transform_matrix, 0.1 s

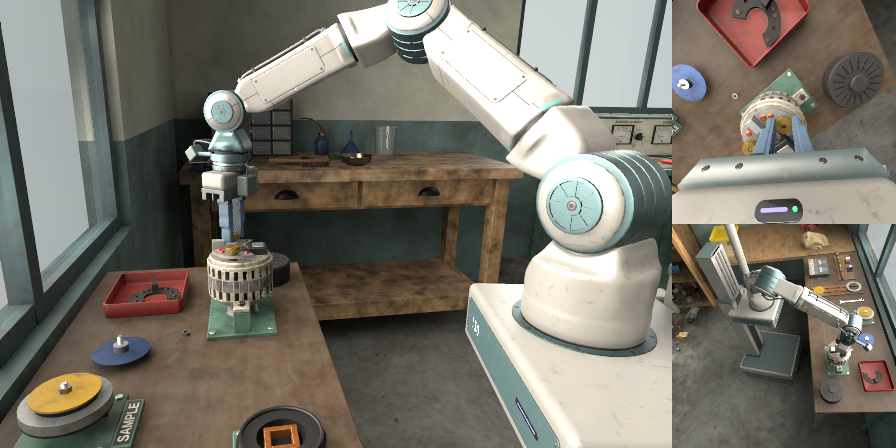R 574 -289 154, 1 0 -100, -37 -93 -1, 22. Base. Camera 367 554 412, 2 -96 -27, -100 -2 2
matrix: 0.927 -0.374 0.007 0.574 -0.374 -0.927 0.003 -0.289 0.005 -0.006 -1.000 0.154; gripper: 0.022
base: 0.000 0.000 0.000

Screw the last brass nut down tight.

matrix: 0.626 -0.780 0.004 0.574 -0.780 -0.626 0.003 -0.290 0.000 -0.004 -1.000 0.153; gripper: 0.000
